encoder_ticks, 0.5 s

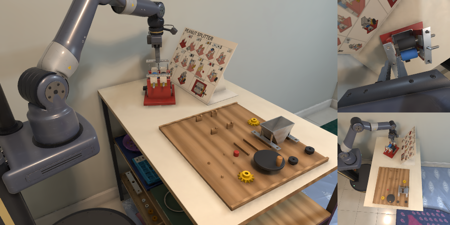R joints -15 51 53 0 75 55, 623 157 1022, 0 1 -100, -63 -77 -1, 19. Torso joints 550. Base. Camera -96 -794 1423, 54 67 -51, 76 -65 -3
1873,2628,2655,2051,2907,2669,19,550,0,0,2048

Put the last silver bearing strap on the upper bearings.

1872,2641,2643,2043,2907,2671,0,550,0,0,2048
